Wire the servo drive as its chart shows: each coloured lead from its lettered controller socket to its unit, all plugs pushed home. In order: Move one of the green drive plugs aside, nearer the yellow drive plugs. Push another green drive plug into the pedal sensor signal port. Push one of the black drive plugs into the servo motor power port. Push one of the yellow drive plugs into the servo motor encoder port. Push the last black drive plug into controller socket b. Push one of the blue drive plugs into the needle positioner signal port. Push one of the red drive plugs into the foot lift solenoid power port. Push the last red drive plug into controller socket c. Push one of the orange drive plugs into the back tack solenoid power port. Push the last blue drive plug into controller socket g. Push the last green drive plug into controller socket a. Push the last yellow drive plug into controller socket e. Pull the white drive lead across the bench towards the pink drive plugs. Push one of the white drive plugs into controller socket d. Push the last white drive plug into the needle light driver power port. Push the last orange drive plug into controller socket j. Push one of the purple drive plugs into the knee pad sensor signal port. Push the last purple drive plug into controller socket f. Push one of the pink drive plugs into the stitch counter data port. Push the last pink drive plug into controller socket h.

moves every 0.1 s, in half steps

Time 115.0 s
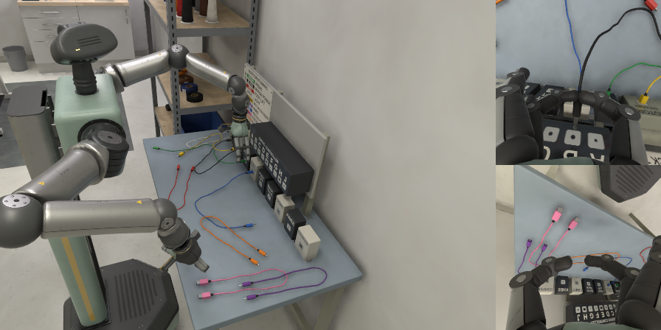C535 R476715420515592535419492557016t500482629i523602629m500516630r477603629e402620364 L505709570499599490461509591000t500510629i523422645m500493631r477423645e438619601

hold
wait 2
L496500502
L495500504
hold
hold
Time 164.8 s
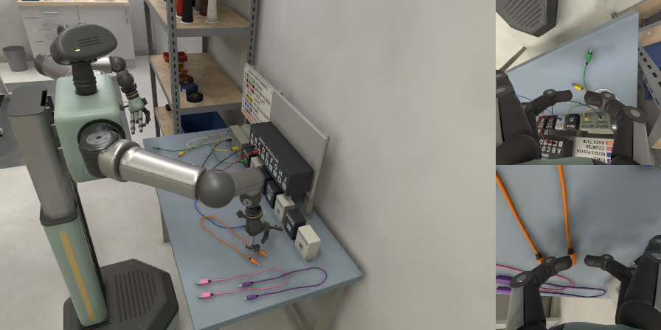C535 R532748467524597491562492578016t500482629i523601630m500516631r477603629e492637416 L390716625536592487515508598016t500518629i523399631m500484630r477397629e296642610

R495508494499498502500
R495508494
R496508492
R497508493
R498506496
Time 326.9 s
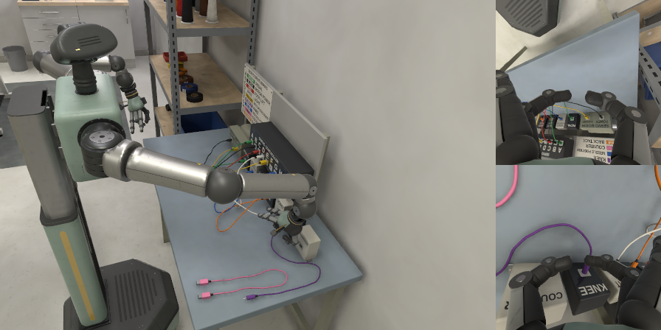C535 R550736470481593532432464564016t500482629i523602629m500516630r477603629e495644428 L390715624536592486515509598018t500519629i523399631m500483630r477404635e295638610

R488496469498464496500
R488496472498464496500
R488496469499464494500
R488498469499464494500
R485498470499464494500
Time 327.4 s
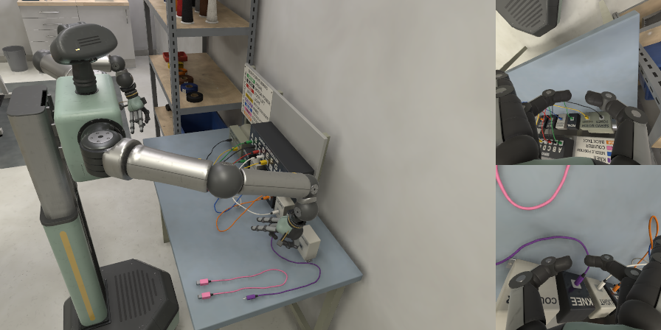C535 R548735462476594524412468536016t500482629i523602629m500516630r477603629e496641430 L390715624536592486515509598018t500519629i523399631m500483630r477404635e295638610

R487496471501464496500
R488498469500464497500
R487498471501464496500
R485496472501464496500
R485496470501464496500
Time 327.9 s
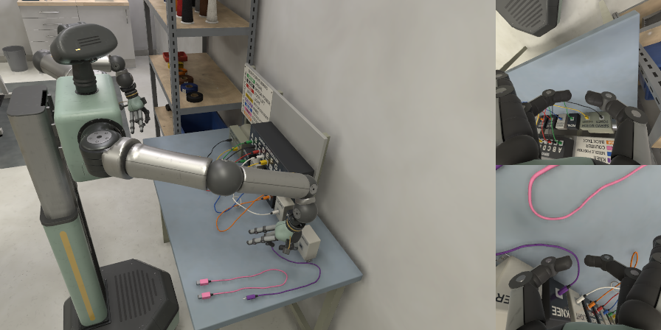C535 R544735454473595515404472504016t500482629i523602629m500516630r477603629e496638429 L390715624536592486515509598018t500519629i523399631m500483630r477404635e295638610

R488496469501464496500
R488498469501464496500
R488498472502464497500
R487498471502464497500
R485498470502464497500e496480485
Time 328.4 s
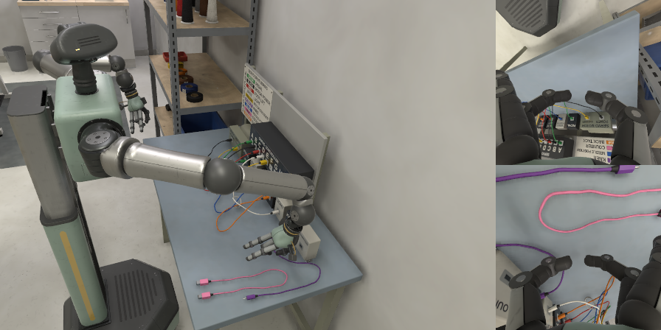C535 R541734446472596508408476470016t500482629i523602629m500516630r477603629e495634425 L390715624536592486515509598018t500519629i523399631m500483630r477404635e295638610

R487498471503464495500
R487498471504464498500
R487498471504466498500
R488496472504464498500e494498481
R488496469502464497500
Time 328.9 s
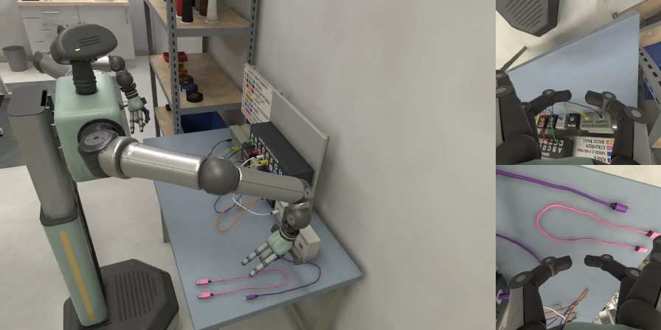C535 R538734438473596502423480439016t500482629i523602629m500516630r477603629e493630420 L390715624536592486515509598018t500519629i523399631m500483630r477404635e295638610

R485498470504464498500
R487498471504464498500
R488498469503464500500e492502480
R487498471503464500500
R488500472503464500500
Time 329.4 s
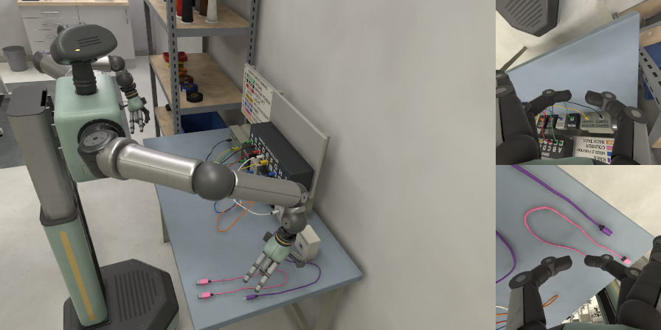C535 R535734430475597496448483416016t500482629i523602629m500516630r477603629e490629414 L390715624536592486515509599018t500519629i523399631m500483630r477404635e295639610

R488502472504464501500
R488502472504466501500e491504479
R487502471504466501500
R487506471504464501500
R488508472504464501500
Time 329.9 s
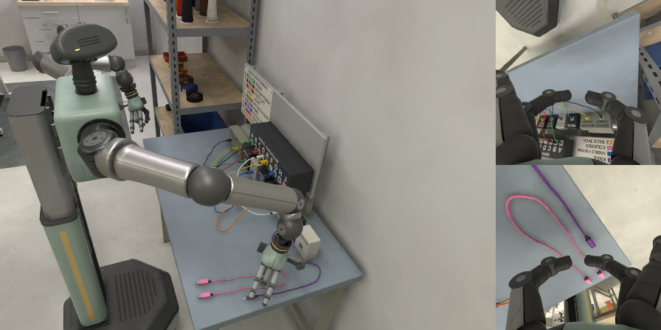C535 R532735422476597492476487404016t500482629i523602629m500516630r477603629e488629409 L390715624536592486515509598018t500519629i523399631m500483630r477404635e295638610

R487510473504464501500e491508481
R487514476504464501500e491512481
R491520479503464502500e495508489
R494522484503464502500e502508501
R497524490503466502500e503514502
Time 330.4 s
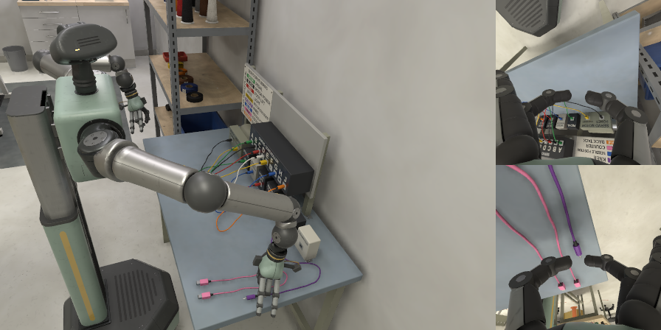C535 R530740416478597488511491401016t500482629i523602629m500516630r477603629e486631406 L390715624536592487515509599018t500519629i523399631m500483630r477404635e295638610

R496526495502470501500e503518502
R497528498502478501500e503522502
R498528499502488501500e507516505
R500516500501496498500e504506505
Re500502500
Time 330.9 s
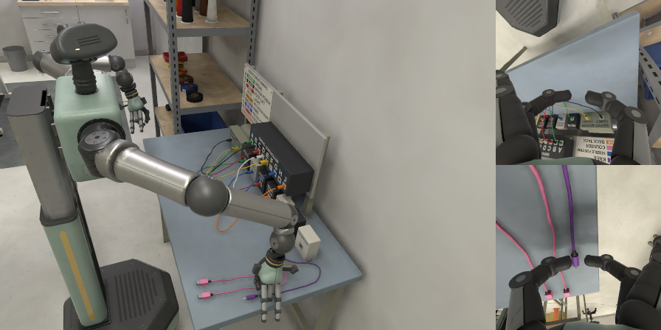C535 R530747416479597486528492404016t500482629i523602629m500516630r477603629e487635407 L390715624536592486515509599018t500519629i523399631m500483630r477404635e295638610

R497500500500500500500
hold
hold
hold
R496502499
R493504500
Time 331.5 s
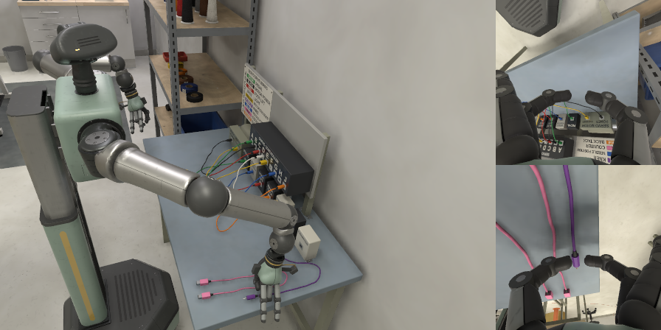C535 R529748416479597486528492404016t500482629i523602629m500516630r477603629e487636407 L390715624536592486515509599018t500519629i523399631m500483630r477404635e295638610

R494506498
R494506498
R494506498500502500500
R494506498
R496506499
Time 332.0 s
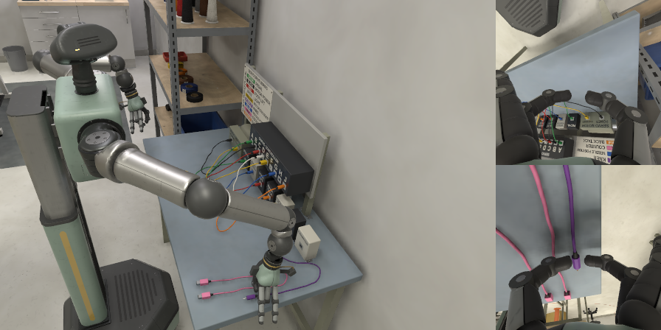C535 R528750416479597486528492404016t500482629i523602629m500516630r477603629e487637406 L390715624536592486515509599018t500519629i523399631m500483630r477404635e295638610

R497508500
R498508499e501514498
R498508499e501514498
R498508499e502512501
R498508499
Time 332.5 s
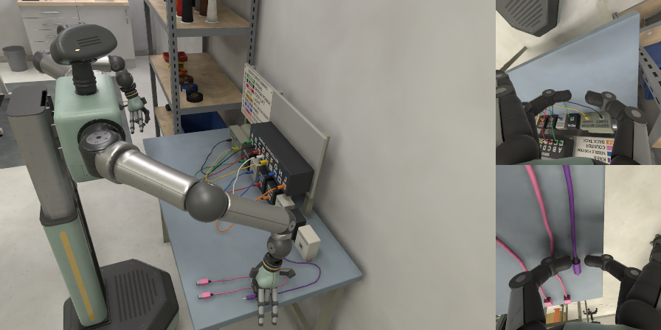C535 R528752416479597486528492404016t500482629i523602629m500516630r477603629e487639406 L390715624536592487515509599018t500519629i523399631m500483630r477404635e295639610

R497508500
R498508499
R498508499
R498498499
hold
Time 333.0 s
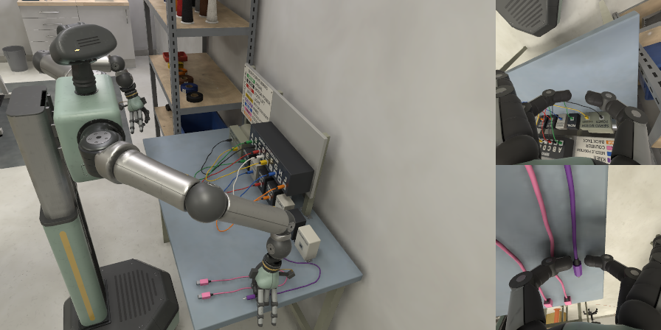C535 R528753416479597487528493404016t500483628i523602629m500516630r477603629e487640406 L390715624536592486515509598018t500519629i523399631m500483630r477404635e295639610

hold
Rt500500501
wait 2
Rt500503500m500497500
Rt500505500m500495500
hold
